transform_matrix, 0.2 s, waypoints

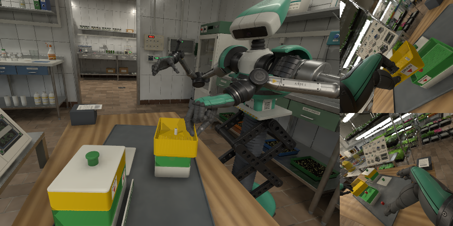R 504 -70 276, -3 88 -48, 100 6 4, 96, tips 15 -12 123, 21 106 124, 4 106 125, -13 107 122, -28 104 102. L 497 410 162, 35 20 -92, -93 21 -30, 0, tips 14 -41 123, 23 -51 125, 5 -53 125, -10 -41 56, -22 -41 51. Camera 670 856 388, -20 -92 -34, -98 19 6
right matrix: -0.063 0.998 -0.030 0.504 0.479 0.056 0.876 -0.070 0.876 0.041 -0.481 0.276; gripper: 0.096; thumb: 0.015 -0.012 0.123; index: 0.021 0.106 0.124; middle: 0.004 0.106 0.125; ring: -0.013 0.107 0.122; little: -0.028 0.104 0.102
left matrix: -0.131 -0.929 0.345 0.497 -0.957 0.209 0.200 0.410 -0.258 -0.304 -0.917 0.162; gripper: 0.000; thumb: 0.014 -0.041 0.123; index: 0.023 -0.051 0.125; middle: 0.005 -0.053 0.125; ring: -0.010 -0.041 0.056; little: -0.022 -0.041 0.051

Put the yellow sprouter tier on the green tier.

right matrix: -0.064 0.998 -0.029 0.504 0.479 0.056 0.876 -0.070 0.875 0.042 -0.481 0.276
left matrix: -0.158 -0.923 0.352 0.491 -0.955 0.233 0.183 0.363 -0.251 -0.307 -0.918 0.155; thumb: 0.021 -0.080 0.099; index: 0.018 -0.030 0.113; middle: 0.004 -0.034 0.113; ring: -0.010 -0.042 0.056; little: -0.021 -0.041 0.051
